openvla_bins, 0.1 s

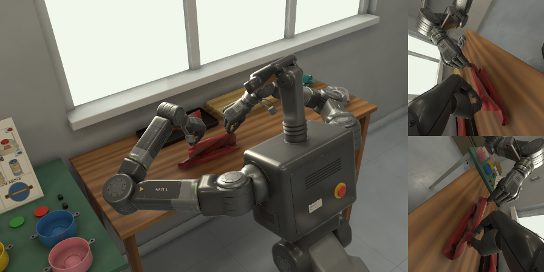R 108 -22 1525, -14 61 78, -85 33 -41, 0, tips 15 40 123, 17 55 125, 7 45 63, -11 43 56, -22 42 51. L -40 23 1447, -14 61 78, -84 34 -42, 0, tips 15 -40 124, 16 -56 125, 7 -44 67, -10 -42 60, -22 -41 54. Base. Camera 937, -6 -83 -55

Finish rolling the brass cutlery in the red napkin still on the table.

130 132 127 128 128 128 1 128 128 128 128 128 128 128 128 128 128 128 128 128 128 128 131 133 127 128 128 128 0 128 128 128 128 128 128 128 128 128 128 128 128 128 128 128 128 128 128
